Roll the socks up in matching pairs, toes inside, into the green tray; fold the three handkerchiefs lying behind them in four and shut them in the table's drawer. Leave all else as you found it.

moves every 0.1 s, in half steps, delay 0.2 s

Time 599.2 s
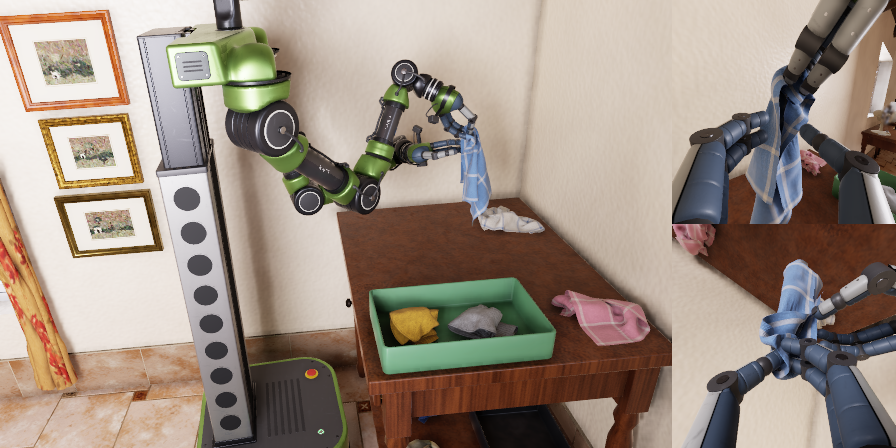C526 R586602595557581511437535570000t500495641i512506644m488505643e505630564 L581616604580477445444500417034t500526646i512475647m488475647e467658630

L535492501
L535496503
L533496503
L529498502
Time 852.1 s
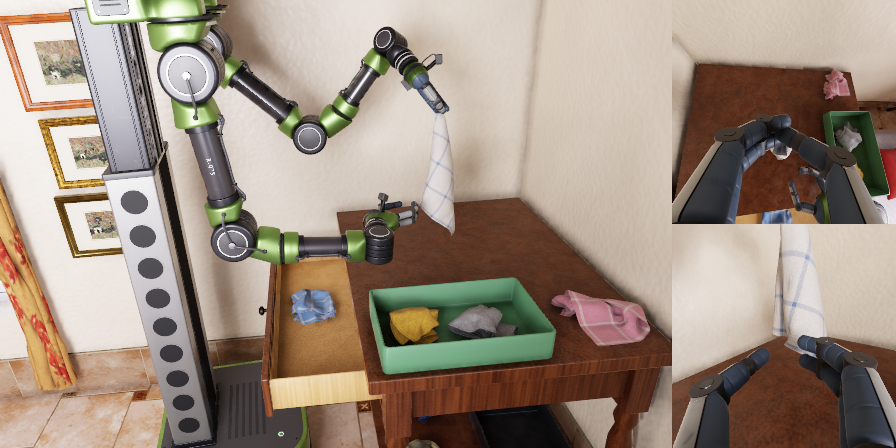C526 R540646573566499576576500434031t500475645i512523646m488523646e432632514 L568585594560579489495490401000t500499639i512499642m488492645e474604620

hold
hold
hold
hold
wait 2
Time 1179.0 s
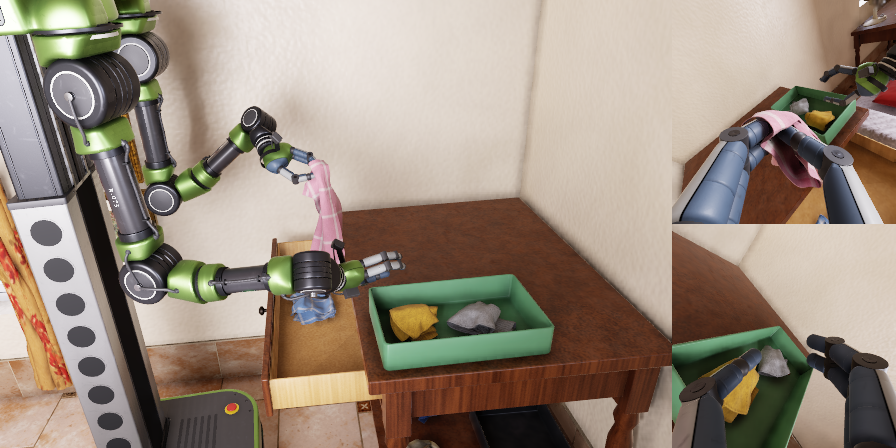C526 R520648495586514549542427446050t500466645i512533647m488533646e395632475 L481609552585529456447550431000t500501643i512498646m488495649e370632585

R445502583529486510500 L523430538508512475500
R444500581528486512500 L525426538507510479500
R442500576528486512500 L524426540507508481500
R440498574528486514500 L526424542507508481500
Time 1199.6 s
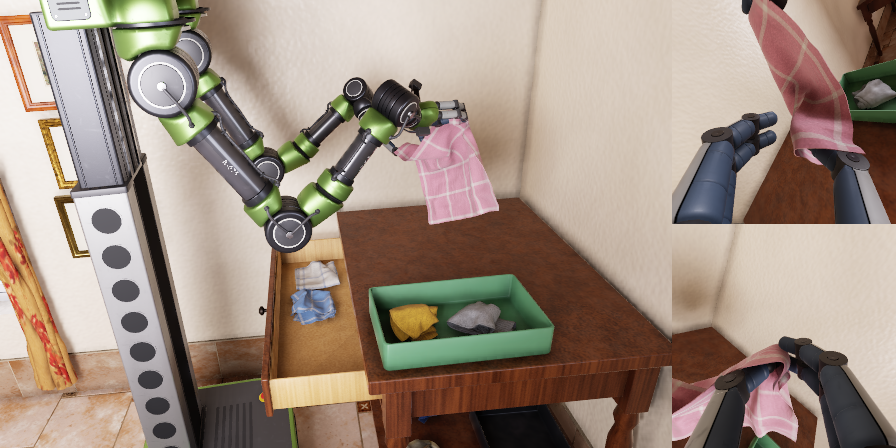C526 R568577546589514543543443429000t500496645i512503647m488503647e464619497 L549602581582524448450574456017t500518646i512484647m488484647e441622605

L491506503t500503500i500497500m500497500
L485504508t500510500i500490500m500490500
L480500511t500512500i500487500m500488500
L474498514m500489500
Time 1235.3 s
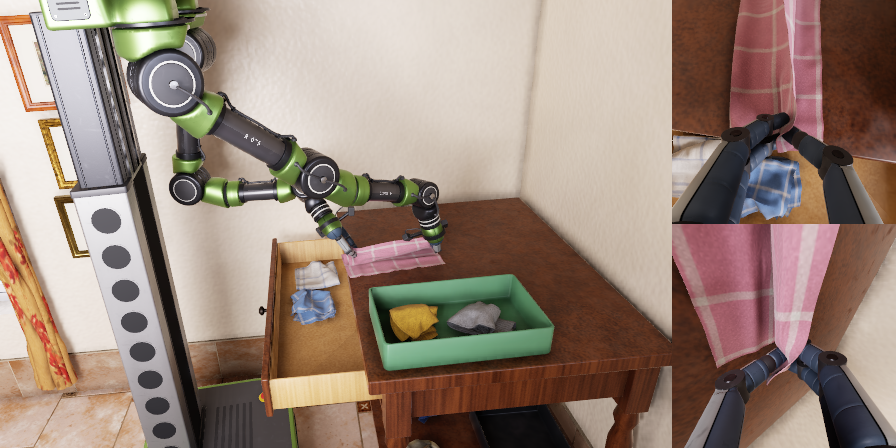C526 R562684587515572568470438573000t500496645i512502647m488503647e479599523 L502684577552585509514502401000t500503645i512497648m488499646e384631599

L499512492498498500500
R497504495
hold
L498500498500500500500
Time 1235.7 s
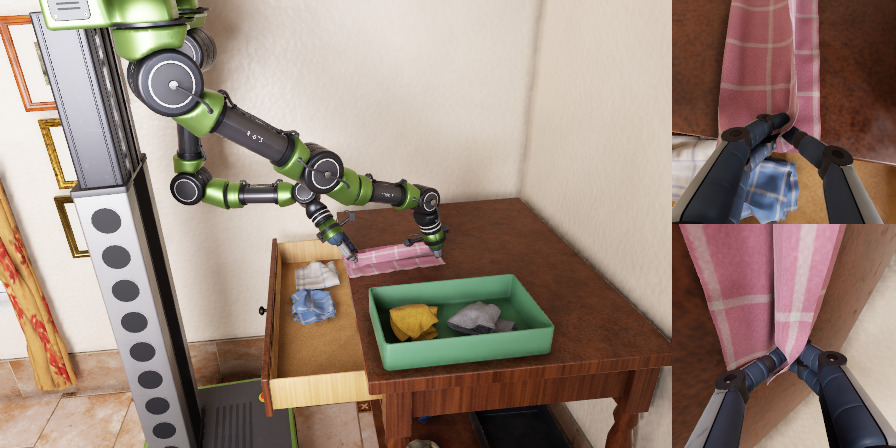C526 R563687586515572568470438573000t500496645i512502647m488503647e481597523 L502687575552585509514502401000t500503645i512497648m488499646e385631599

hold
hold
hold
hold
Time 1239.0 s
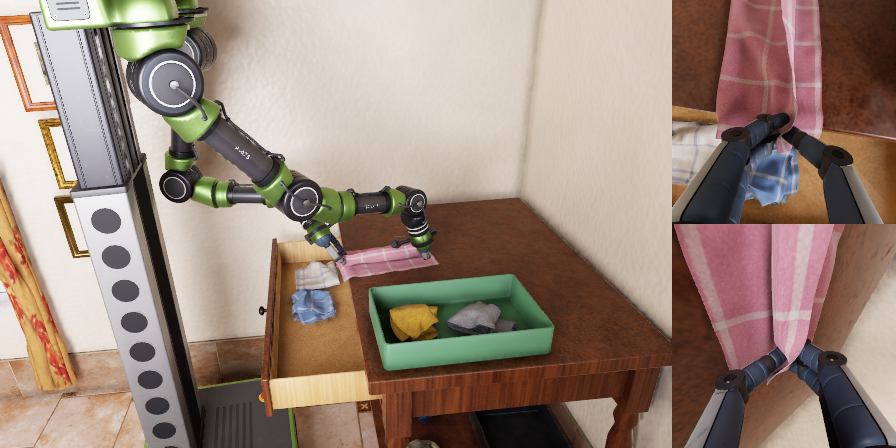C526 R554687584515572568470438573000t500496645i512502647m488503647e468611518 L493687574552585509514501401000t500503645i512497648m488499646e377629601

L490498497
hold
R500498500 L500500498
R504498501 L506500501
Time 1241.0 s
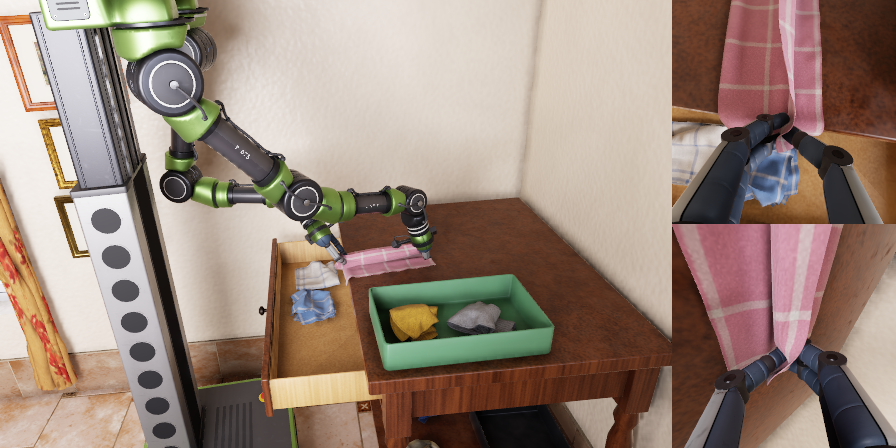C526 R554687584515572568470438573000t500496645i512502647m488503647e469610518 L494687574552585509514501401000t500503645i512497647m488499646e377629601

R500496488t500492501i500508500m500507501 L502500490t500510502i500492500m500492501
R502496488t500487501i500513500m500513500 L500502490t500515501i500487500m500486500
R502498488t500493500i500507500m500507500 L498502490t500507500i500493500m500492500
R502500488i500505500m500505500 L496504489t500504500m500495500
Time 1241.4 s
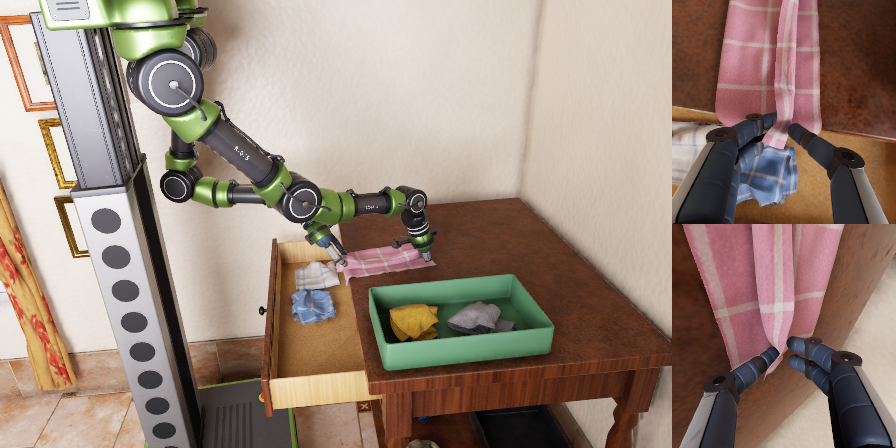C526 R554687583515572568470438573009t500487645i512512646m488512647e468611517 L494687573552585509515501401009t500514645i512488646m488488646e378629601

R504502486t500499500 L494504487
R506502485 L490504484
R509500483t500498500i500502500m500502500 L489504482t500502500i500498500m500498500
R511500483 L487502480
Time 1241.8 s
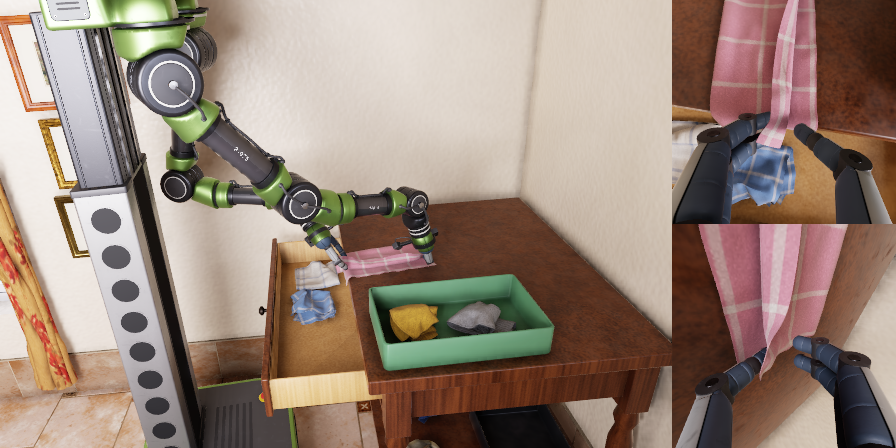C526 R555687581515572568470438573021t500481645i512518646m488518647e468611516 L494688572552585509515501401021t500520645i512482646m488481646e378629601

R511498483 L487500480m500499500
R511498483 L483498479
R513496482 L481496479
R515492480 L477492478
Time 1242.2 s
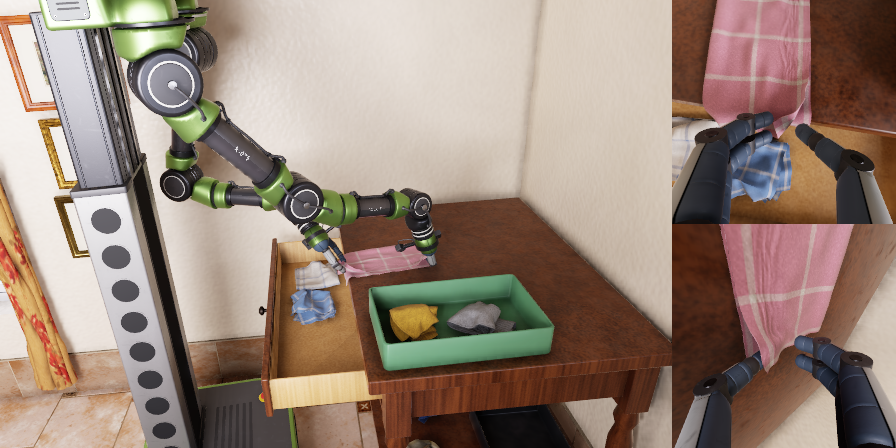C526 R557687579515572568470438573024t500479645i512520646m488520647e469611516 L492688569552585509515502401024t500521646i512480646m488480646e377629603

R517490480 L475488478
R517488482 L475486478
R517486484t500497500i500503500m500503500 L477484478t500503500i500497500m500497500
R516480486 L479480481
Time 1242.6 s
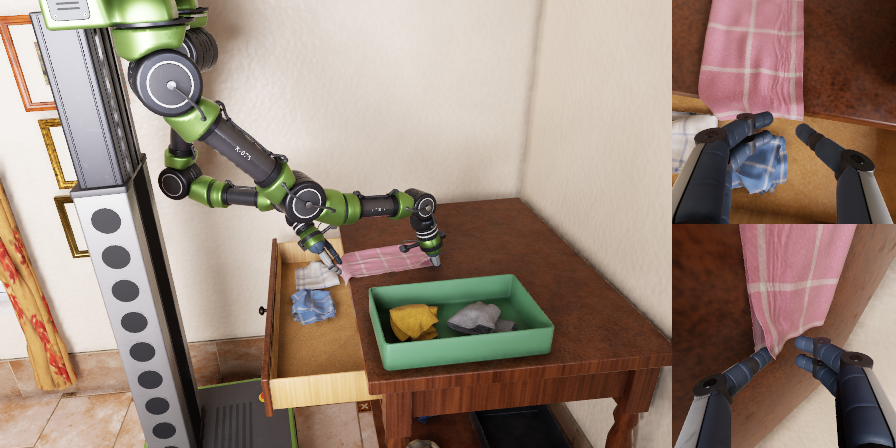C526 R559686576515572568470438573024t500479645i512520646m488520647e471610515 L489687566552585509515502401024t500521646i512480646m488480646e376629605

R516472488 L478476483t500502500
R516460490 L480472485
R518448491 L480468485
R515436492 L482462485
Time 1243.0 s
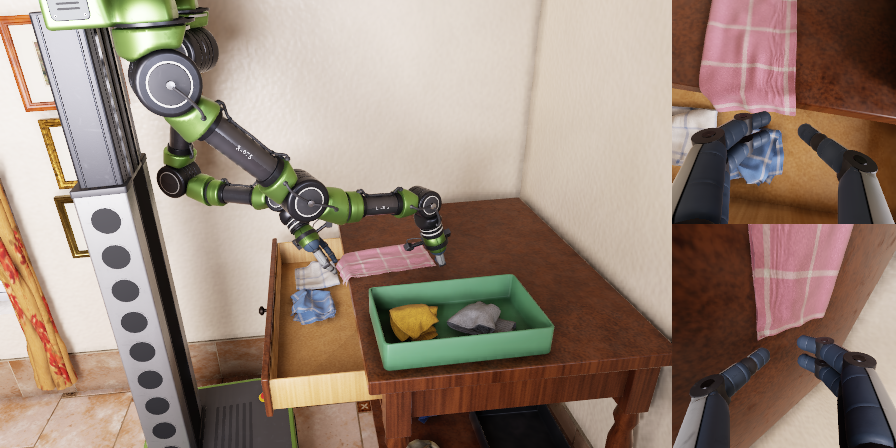C526 R562683574515572568470438573030t500476645i512523646m488522647e473609514 L485684563552585509515501401030t500524646i512477646m488477646e374628607

R517426493 L484456485
R515424494 L486454488
R515424496 L487456490
R510434498 L489462492
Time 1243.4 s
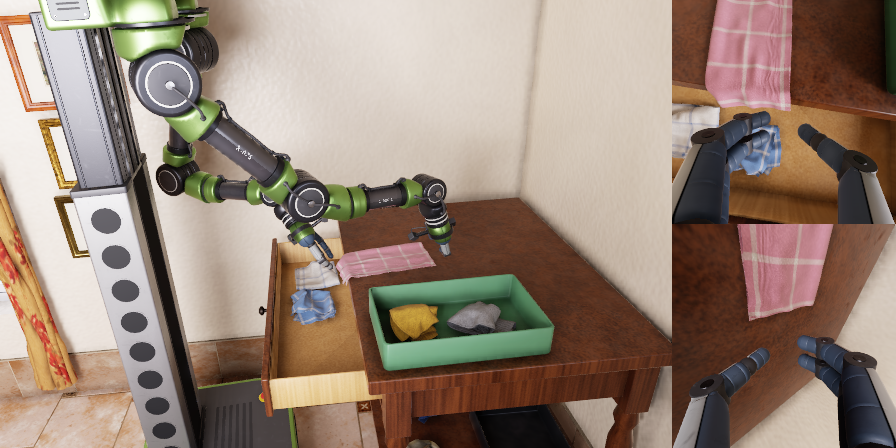C526 R565674573515572568470438573030t500476645i512523646m488523647e473609513 L483679561552585509515501401030t500524646i512477646m488477646e373627609

R509444497 L491470495
R505464497 L492480497
hold
hold
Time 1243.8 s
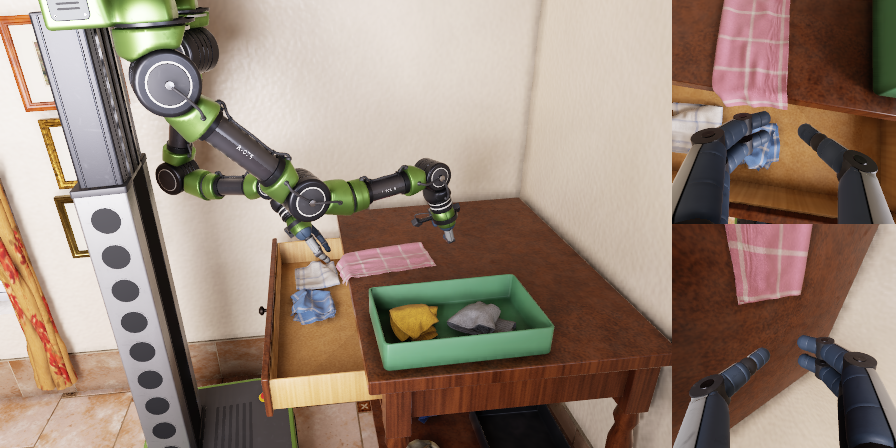C526 R567664573515572568470438573030t500476645i512523646m488523647e474608513 L482673560552585509515501401030t500524646i512477646m488477646e373627611

R498496500
hold
R498498500
hold
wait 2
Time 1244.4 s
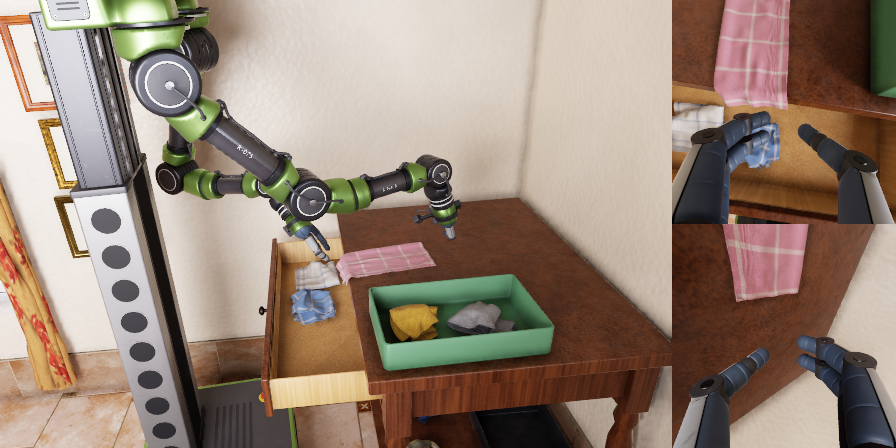C526 R567663573515572568470438573030t500476645i512523646m488523647e474608513 L481672560552585509514501401030t500524646i512477646m488477646e372627611

R498500500
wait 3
B499500500
B491498500
R498498498 L498498498 B476495500
L494496497 B461491500
B451489500
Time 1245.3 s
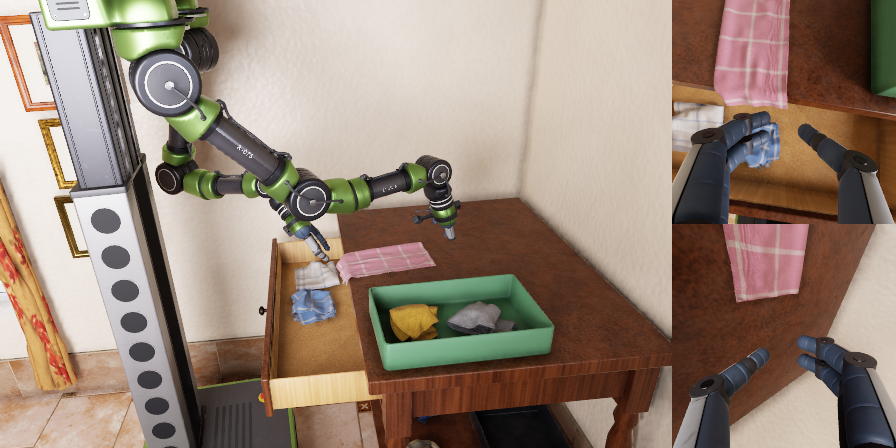C526 R567663573515572568470438573030t500476645i512523646m488523647e473608513 L481672559552585509514501401030t500524646i512477646m488477646e371627611

B448488500
B453489500
B466492500
B484496500
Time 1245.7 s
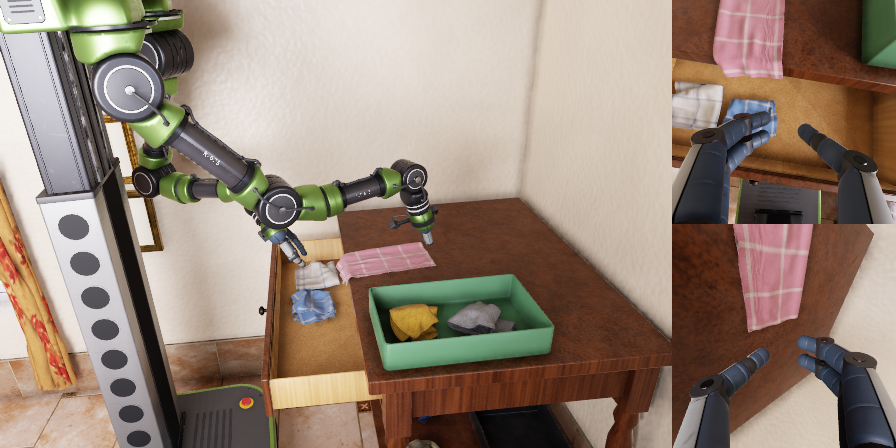C526 R548662565515572568470438573030t500476645i512523646m488523647e455609506 L462672552552585509514501401030t500524646i512477646m488477646e353627604

hold
hold
hold
hold
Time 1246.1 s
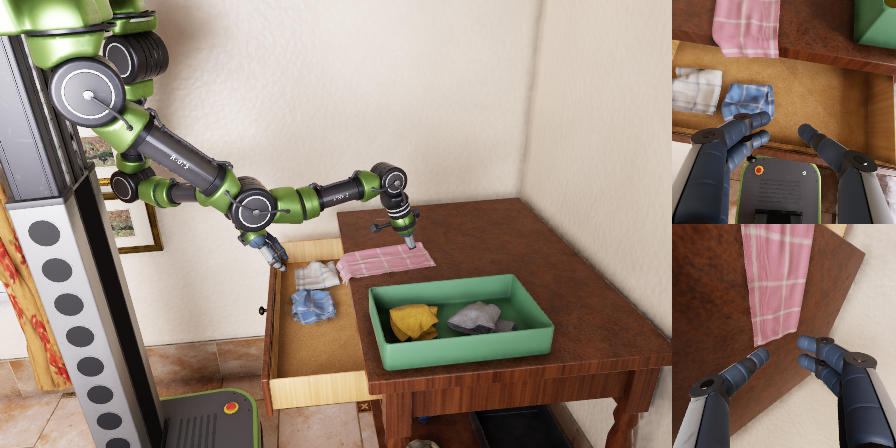C526 R539662561515572568470438573030t500476645i512523646m488523647e447608502 L453672548552585509515502401030t500524646i512477646m488477646e345627600

hold
hold
hold
hold
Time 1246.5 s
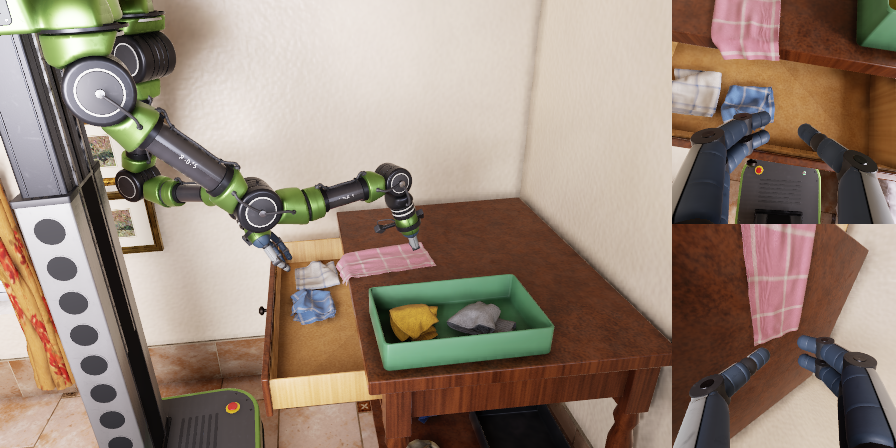C526 R540663562515572568470438573030t500476645i512523646m488523647e447608502 L454672549552585509515501401030t500524646i512477646m488477646e345627600

hold
hold
hold
hold
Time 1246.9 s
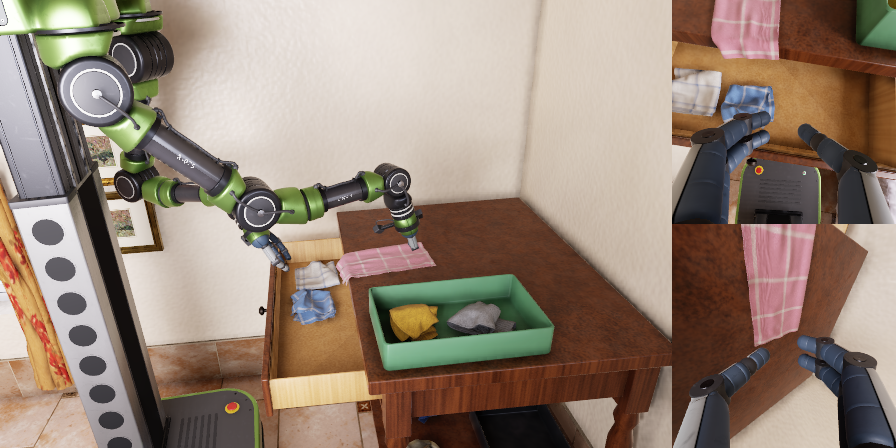C526 R540663562515572568470438573030t500476645i512523646m488523647e447608502 L454672549552585509514501401030t500524646i512477646m488477646e345627600

hold
R501492492502502500500t500497500i500503500m500503500 L500500500502502498500t500502500i500498500m500498500
R506486485502506500500t500495500i500505500m500505500 L504500501506504499500
R512478476504510501500m500505500 L506500499509508497500
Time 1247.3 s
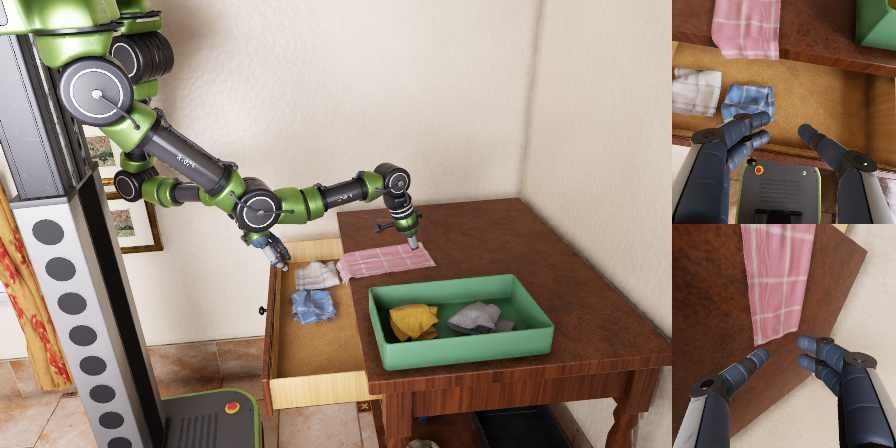C526 R540663562515572568470438573030t500476645i512523646m488523647e447608502 L454672549552585509514501401030t500524646i512477646m488477646e345627600

R513474468504512501500 L506498499512510498500
R516468460506516499500 L509500497515512496500
R517462452506518501500 L510500500517512496500
R519458444506522501500 L512502500519514495500
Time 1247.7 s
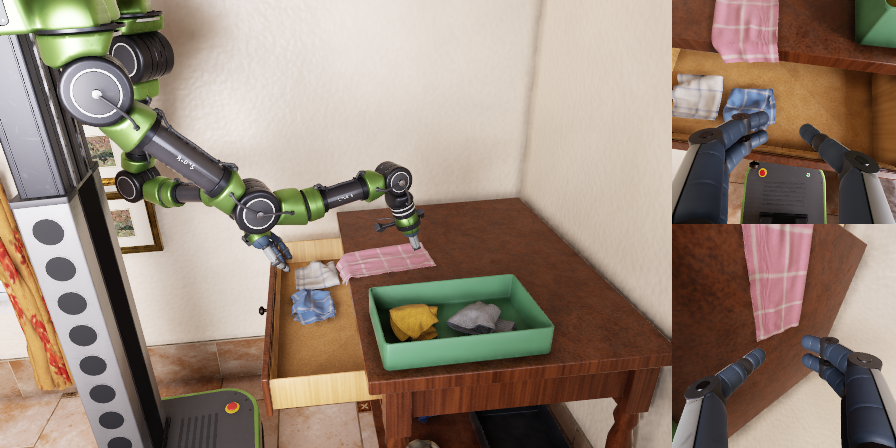C526 R542660559517571568473437573039t500471645i512527646m488527647e447609501 L455672549553584510511505401033t500526646i512475646m488475646e346627600

R520454436508522501500 L514502500521516495500
R521454428508526501500 L514504500523518493500
R520452422510526502500 L516504500523520493500
R521454416510528500500 L516506500525520494500
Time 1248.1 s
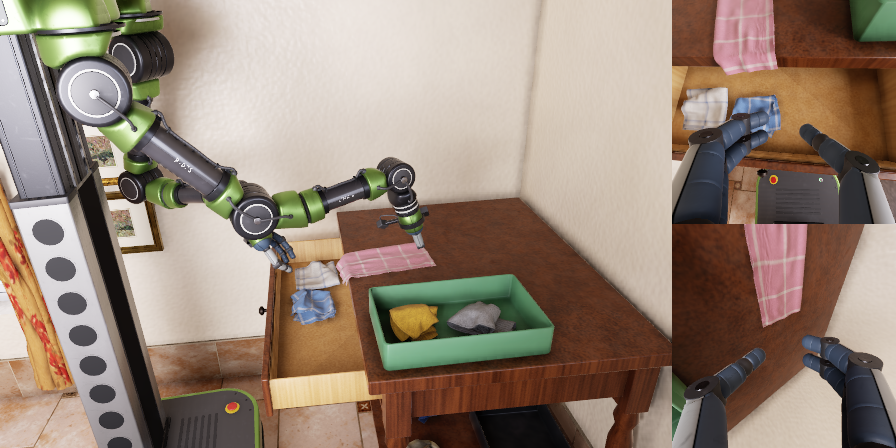C526 R545654551524569568481435573040t500471645i512528646m488528647e447610497 L457672549556582514504514401034t500526646i512475646m488475646e349628599

R519456414510528500500 L518506501525520494500
R520460410510530500500 L516508500525520494500
R520462408510530500500 L518508501525520494500
R518466406509530497500 L518508501525520494500
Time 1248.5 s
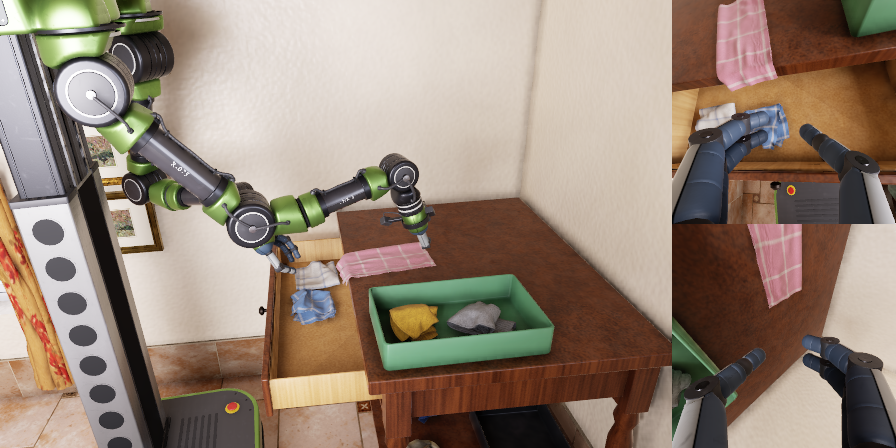C526 R549647539534566567492431572040t500471645i512528646m488528647e446612492 L460673549560578519495527404034t500526646i512475646m488475646e352629598

R519468402509530495500 L518510501527520494500
R517472399509530493500 L518510501525520494500
R518474397511530494500 L518510501525522494500
R516474395511530494500 L518510501525522494500
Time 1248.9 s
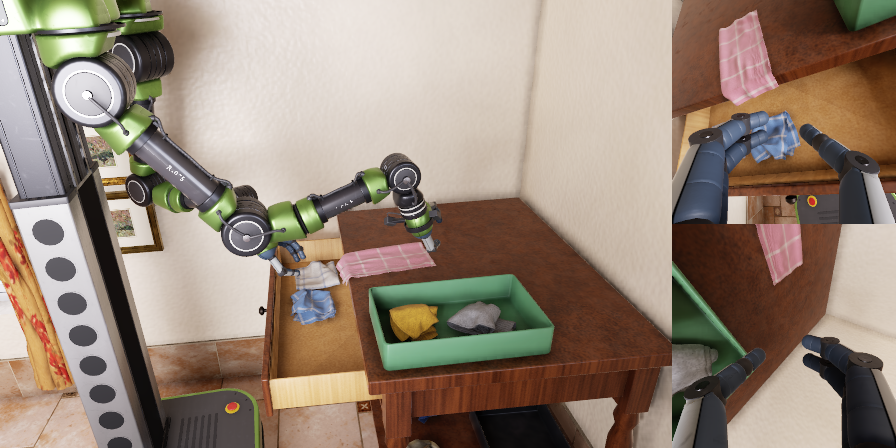C526 R552642524545562564502427569040t500471645i512528646m488528647e444614486 L463675550565573522486540410034t500526646i512475646m488475646e355630597

R512474393511532494500 L518512501525520494500
R509476390511532494500 L518512501527520494500
R505478389511532494500 L518512501525520494500
R501478387511532494500 L518514501526520492500
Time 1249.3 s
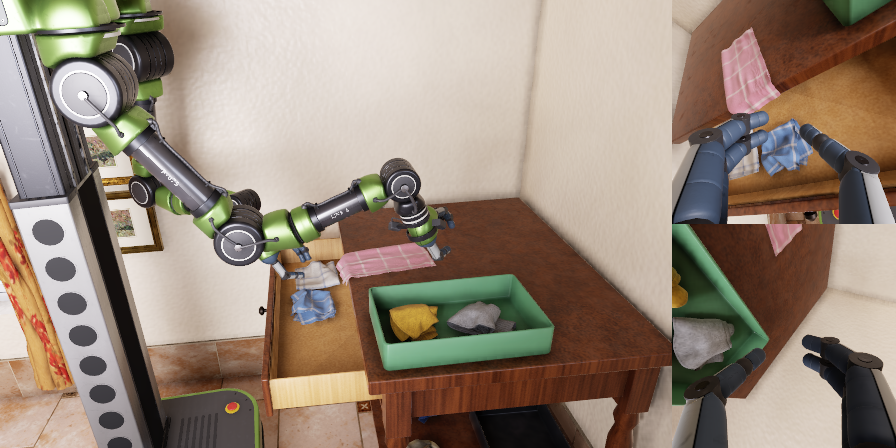C526 R555638508557557559511423563040t500471645i512528646m488528647e442616481 L466676550570567524477553418034t500526646i512475646m488475646e357630596

R497480384509532493500 L518516503526520492500
R496480382509534493500 L518518501525520494500
R492480381509534491500 L520518501525520494500
R488482379509534493500 L520520501525522494500
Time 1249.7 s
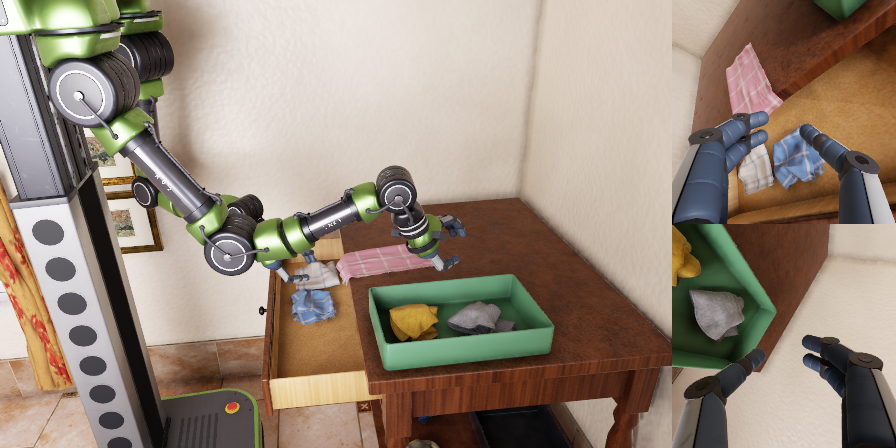C526 R557635490569551551519419556040t500471645i512528646m488528647e439618475 L470679550575561525471564429034t500526646i512475646m488475646e360631595

R482484378511534494500 L520522501525522494500
R478484377511534494500 L518526503527520494500
R474486377511534494500 L518528501527520494500
R469490374509534493500 L520532501525520494500
